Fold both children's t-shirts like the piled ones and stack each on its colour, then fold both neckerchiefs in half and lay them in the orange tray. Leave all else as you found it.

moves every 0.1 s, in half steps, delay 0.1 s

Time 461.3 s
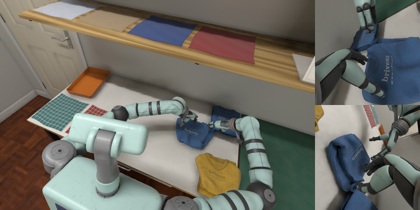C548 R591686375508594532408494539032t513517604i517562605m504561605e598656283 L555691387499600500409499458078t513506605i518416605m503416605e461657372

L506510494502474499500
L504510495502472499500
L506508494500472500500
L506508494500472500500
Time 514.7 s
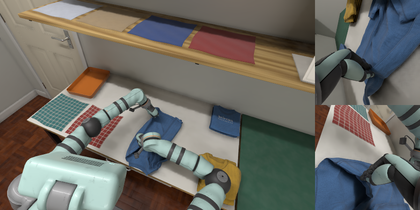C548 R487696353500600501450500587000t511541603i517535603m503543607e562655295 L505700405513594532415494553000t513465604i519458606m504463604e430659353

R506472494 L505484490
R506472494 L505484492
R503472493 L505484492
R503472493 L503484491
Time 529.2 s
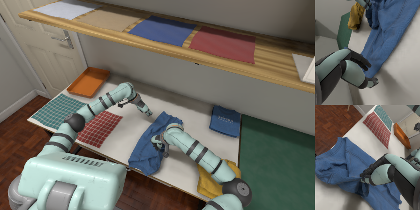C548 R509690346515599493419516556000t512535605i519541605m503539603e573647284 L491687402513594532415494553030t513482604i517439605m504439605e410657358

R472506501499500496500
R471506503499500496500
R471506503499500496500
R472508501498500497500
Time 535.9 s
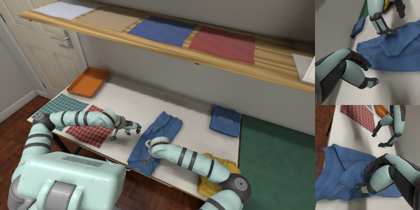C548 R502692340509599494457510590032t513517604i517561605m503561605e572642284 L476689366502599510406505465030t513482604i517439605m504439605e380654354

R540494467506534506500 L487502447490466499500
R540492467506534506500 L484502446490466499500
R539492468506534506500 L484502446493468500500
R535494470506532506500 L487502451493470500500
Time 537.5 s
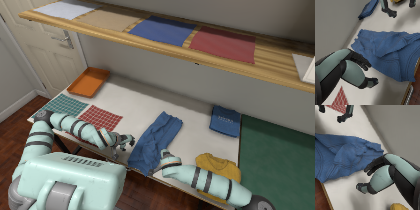C548 R515691329500600501498499600032t513517604i517561605m503562605e582639269 L471691347501600500427501431030t513482604i517439605m504439605e383650356

R456530481506508501500 L507528467504504495500t500503500
R456528481507508500500m500503500 L509530466504504495500
R455528479506506498500 L509530466504504495500
R459528481504506499500 L508528468504504495500
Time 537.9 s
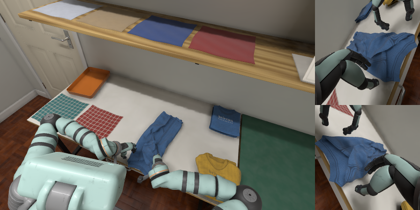C548 R506698325501600505504495600043t513512604i517567605m503567605e577645277 L473698340504600503425505434036t512485604i517436605m504436606e386656356

R473522489503504501500 L506522480
R491518494 L502518492
R501516497 L501516497
R501516497 L499516498
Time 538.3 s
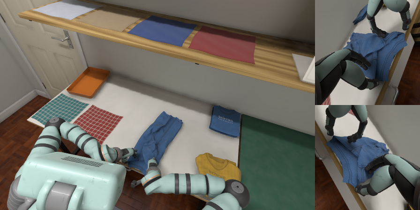C548 R502704323501600507506493600044t513511604i517567605m503568605e573651284 L474704337505600504424507435036t512485604i517436605m504436606e389663356

R499516498 L499516498
R499514498 L499514498
R499506498 L499506498
R499500498
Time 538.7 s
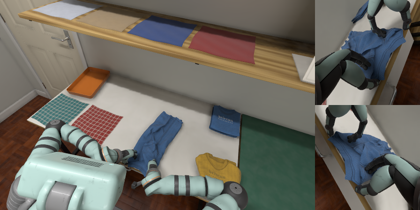C548 R502708323501600507506493600044t513511604i517567605m503568605e573654283 L474708337505600504424507435036t512485604i517436605m504436605e388666355

hold
hold
Lm500499500
hold
L502498499
hold
L499498498
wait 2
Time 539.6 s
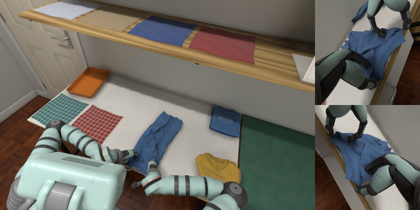C548 R502708323501600507506493600044t513511604i517567605m503568605e573655283 L474708337505600504424507435037t512485604i517436605m504436605e388666355

hold
R499500498 L501500497
R499502498 L501502497m499500499
hold
Li500499500
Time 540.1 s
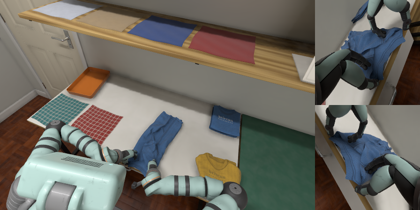C548 R502708323501600507506493600044t513511604i517567605m503567605e573655283 L475708337505600505424507435037t512485604i517436605m503436604e388667355

hold
Lm500500501
Rt500501500 Li501499501m501499501
R500498500t500506500i500495500m500495500 L500500500t500495500i500504500m501504500
R499498503e498494501 L501500502m500504500
R499498503m500495500e499494503 L504500502i500505500m500504500
R499500503t500504500i500496500m500495500 L504500502t500495500i500504500m500504500
R501498504t500504500i500496500 L504500502i500504500m500504500
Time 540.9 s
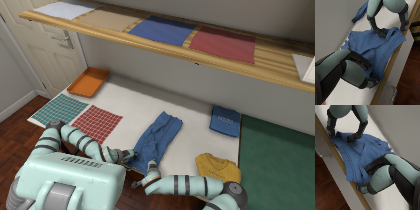C548 R502708324501600507506493600035t513516604i517563605m503563605e573654283 L475708337505600505424507435030t512482604i517440605m503439605e388666355

R501498504m500496500 Lt500496500i500505500m500504500
R499500506t500504500i500496500m500496500 L503500501t500495500i500505500m500504501
R499498506m500496500 L503500501t500495500i500505500m500504501
R501498504t499504500i500497501m500496501 L503500501t500495500i500505500m500504500
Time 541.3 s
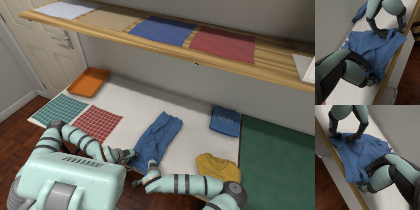C548 R502708325501600507506493600026t513520604i517558605m503558605e573654284 L476708338506600505424507435021t512478605i517444605m503444605e389666355

R501500504t499504500i501497501m500496501 L504500502t500495500i500505500m500505500
R501500504t500504500i500496500m500496500 Lt500495500i500505500m500505500
R499500503t500504500i500495500m500495500 L503500501t500495500i500506500m500505500
R501500504t500505500i500495500m500495500 L504500502t500495500i500506500m500505500
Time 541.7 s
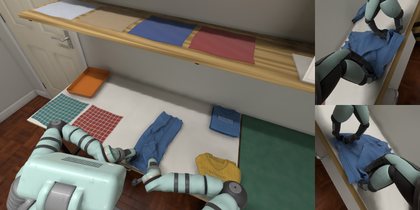C548 R502708327501600507506493600017t512524605i518553605m503553605e573654284 L477708339506600505424507435010t513472605i517450606m503449605e389666355

R499500506t500505500i500495500m500495500 Lt500494500i500506500m500505500
Rt500506500i500495500m500495500 L501502502t500493499i500507499m500505500
Rt500506500i500495500m500495500 Lt500492499i500508498m500506500
Rt500507499i500494500m500495500 Lt500496499m500506500
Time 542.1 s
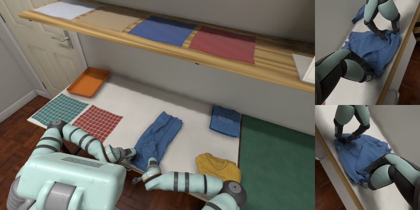C548 R502708328501600507506493600008t513527605i517548606m503548605e572654284 L477708339506600505424507435002t513469606i518455606m503454606e390666355

Rt500508499i500493499m500494500 L499502498t500487496i499509497m500504498
Rt500504499i500492498m500498500 Lt502471487i498519491m501509495
Rt501514496i499490497m500495498 Lt505458476i496527484m501513492
Rt503530487i498481491m501490494 Lt506456472i496529482m501514491
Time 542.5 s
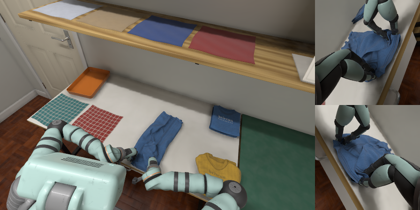C548 R502708328501600507506493600004t513528606i518544606m503545606e572654284 L477708339506600505424507435000t513469606i518457606m503456606e390666355

Rt506542476i497473485m501486492
Rt507544473i497472483m501485491 Lm500513492
hold
Rm500486492
R500500500 L499498498
R500492500 L500492500
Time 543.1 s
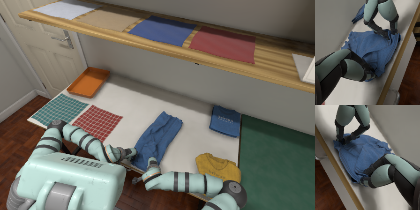C548 R502708328501600507506493600002t513529606i518543606m504543605e572654284 L477708339506600505424507435000t514468606i518457606m504457605e390666355

R500484500 L501484502
R500480500 L501480502
R500478500 L500478500
R500478500 L500478500
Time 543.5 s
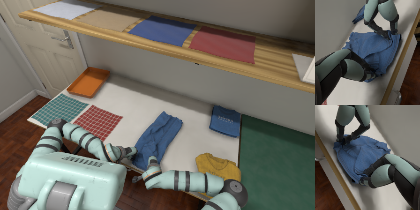C548 R502706328501600507506493600002t513529605i518543606m504543605e572652284 L478706340505600504424507435000t514468606i518457606m504458605e390664356

R501478502 L501478502
R503476508 L504476507
R506472513 L505472511
R508470512 L506470513
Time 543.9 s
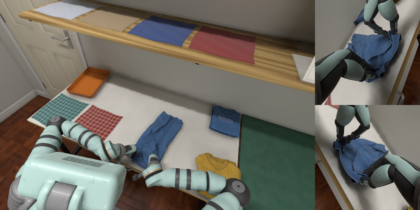C548 R503700330501600507506493600002t513529605i518543606m504543605e573647284 L478700342505600504424507435000t514468606i518457606m504458605e390660357

R505470511 L506472513
R505472511 L506472513
R507472514 L506472513
R509472518 L508470516
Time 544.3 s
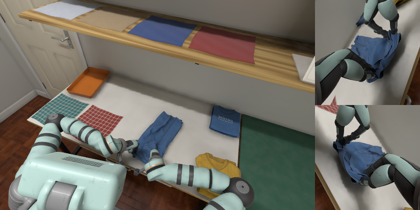C548 R504695332501600507506493600002t513529605i518543606m504543605e573644283 L480695344505600504424507435000t514468606i518457606m504458605e391656357

R509472521 L511472521
R510472522 L513472523
R511472524 L513470523
R513470523 L510470522
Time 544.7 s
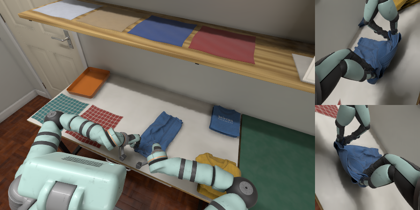C548 R506689337501600506506494600002t513529605i518543606m504543605e574640282 L482689349505600504424507435000t514468606i518457606m504458605e392652358

R510474520 L509476518
R504484509 L505486508
L501492502
L500496500502500499500
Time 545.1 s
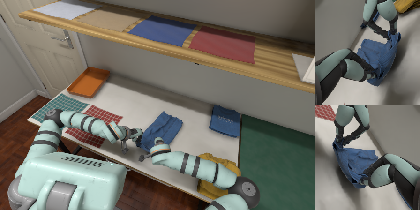C548 R509685342501600506506493600002t513529605i518543606m504543605e574638282 L484685353505600504424507435000t514468606i518457606m504458605e392650358

L499498498
hold
hold
R505490508 L504490509
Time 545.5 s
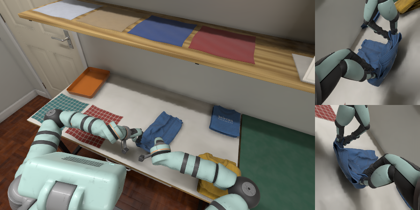C548 R509685342501600507506493600002t513529605i518543606m504543605e574638282 L484685354506600505424507435000t514468606i518457606m504458605e392650358

R512482518 L510482522
R517480522 L512480526
R517482522 L512480526
R514480522 L512480526
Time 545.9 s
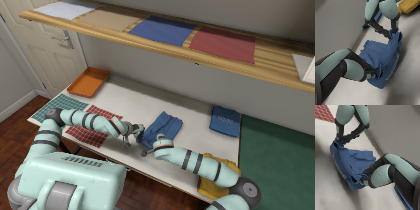C548 R512682346501600506506494600002t513529605i518543606m504543605e574637281 L486682359506600505424507435000t514468606i518457606m504458605e393649358

R513480520 L511480524
R508486512 L506486513
hold
hold
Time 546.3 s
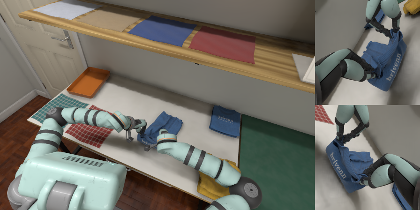C548 R514679350501600506506494600002t513529605i518543606m504543605e574636281 L488679363506600505424507435000t514468606i518457606m504458605e395648358

hold
L499498498 B501500500
B508499500
B521498500
B534497501
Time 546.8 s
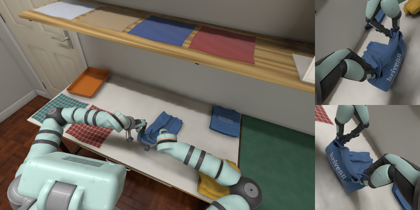C548 R514678350501600507506493600002t513529605i518543606m504543605e575636282 L488678363506600505424508435000t514468606i518457606m504458605e396648360

B543496501
B546496500
B543496500
B536497501
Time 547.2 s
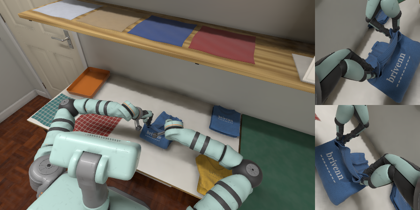C548 R523680368500600506506494600002t513529605i518543606m504543605e583636298 L497680381505600504424507435000t514468606i518457606m504458605e404648375

B524498501
B510499500
hold
hold
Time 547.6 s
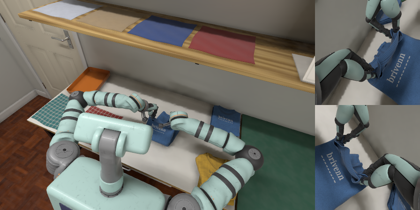C548 R528679378500600506506494600002t513529605i518543606m504543605e588636308 L502679390506600504424507435000t514468605i518457606m504458605e409647385

hold
hold
hold
hold
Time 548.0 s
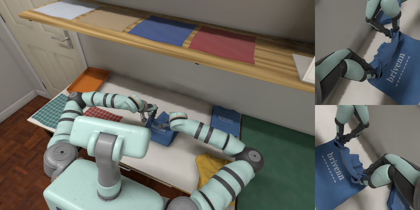C548 R528679377501600507506493600002t513529605i518543606m504543605e588636308 L502679390506600505424507435000t514468605i518457606m504458605e409648385

hold
hold
hold
hold
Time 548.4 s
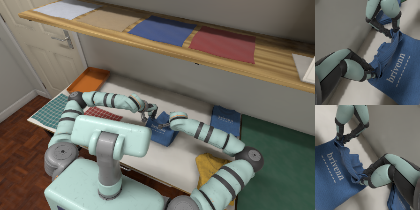C548 R527679377501600507506493600002t513529605i518543606m504543605e588636308 L502679389506600505424508435000t514468605i518457606m504458605e409648385

R510508512494502502500 L512508514496502505500
R518516524488506500500 L523516528492506510500
R521518529488506500500 L526518533492508510500
R523518528487506502500 L525518531492506510500
